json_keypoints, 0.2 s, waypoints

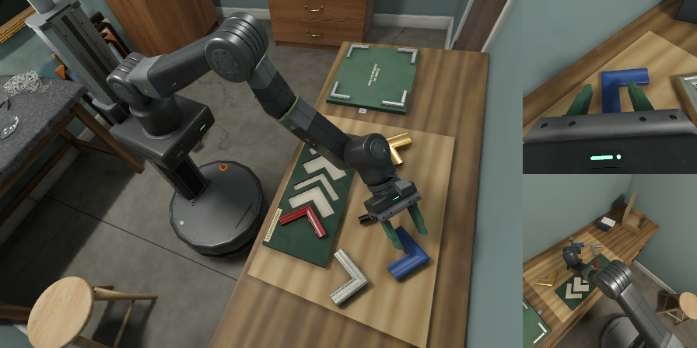R 897 -16 909, 68 -40 -62, -50 -86 0, 59. Base. Camera 834 -325 1599, -42 36 -83, 83 53 -19
{"arm": {"points": [815.0, 31.7, 983.2, 916.3, 18.3, 909.1, 876.9, -49.7, 909.2]}, "base": [0.0, 0.0, 0.000]}

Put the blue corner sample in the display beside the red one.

{"arm": {"points": [817.0, 30.5, 967.3, 918.4, 17.1, 893.2, 879.0, -50.9, 893.3]}, "base": [0.0, -0.1, 0.000]}
